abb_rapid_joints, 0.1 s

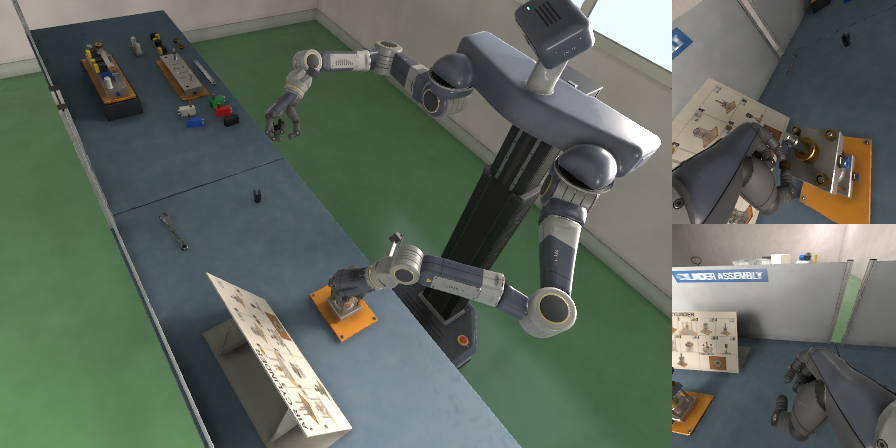R joints 93 82 -81 88 114 -58 10, 481 -401 312, 11 61 -79, 98 -17 1, 9, tips 17 30 107, 18 64 108, 6 43 74, -10 40 66, -21 39 59. L joints 32 71 -92 83 66 -49 8, 548 31 145, 0 0 -100, -69 72 0, 4, tips 18 -32 107, 19 -59 108, 6 -44 74, -10 -40 66, -22 -39 60. Torso joints 643. Base. Camera 998 441 1122, -44 -48 -76, -82 57 11
T_ROB_R: MoveAbsJ [93.0,81.8,-80.8,88.2,113.6,-57.6,9.8], vmax, fine, tool0;
T_ROB_R: g_MoveTo 9.2;
T_ROB_R: Set_thumb [17.1,29.7,106.5];
T_ROB_R: Set_index [17.6,64.4,107.6];
T_ROB_R: Set_middle [6.1,43.4,73.7];
T_ROB_R: Set_ring [-9.9,40.0,65.8];
T_ROB_R: Set_little [-21.3,39.2,59.3];
T_ROB_L: MoveAbsJ [31.5,71.0,-91.6,83.3,66.2,-49.3,8.4], vmax, fine, tool0;
T_ROB_L: g_MoveTo 3.9;
T_ROB_L: Set_thumb [17.7,-32.5,107.0];
T_ROB_L: Set_index [18.7,-58.9,108.1];
T_ROB_L: Set_middle [6.3,-43.9,74.3];
T_ROB_L: Set_ring [-9.9,-40.0,66.1];
T_ROB_L: Set_little [-21.5,-39.0,59.8];
Set_torso [642.7];
Set_base [0.0,0.0,0.0];

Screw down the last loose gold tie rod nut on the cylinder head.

T_ROB_R: g_MoveTo 9.3;
T_ROB_R: Set_thumb [16.3,29.7,106.6];
T_ROB_R: Set_index [17.4,63.9,107.4];
T_ROB_R: Set_middle [5.8,43.0,73.5];
T_ROB_R: Set_ring [-9.9,40.5,65.2];
T_ROB_R: Set_little [-21.0,39.3,58.5];
T_ROB_L: MoveAbsJ [31.4,71.0,-91.0,81.4,71.8,-49.1,-0.7], vmax, fine, tool0;
T_ROB_L: Set_thumb [17.7,-30.3,106.1];
T_ROB_L: Set_index [18.7,-53.9,108.1];
T_ROB_L: Set_middle [6.3,-44.0,73.6];
T_ROB_L: Set_ring [-9.9,-40.0,65.9];
T_ROB_L: Set_little [-21.4,-39.1,59.4];
Set_base [-0.1,-0.1,0.0];
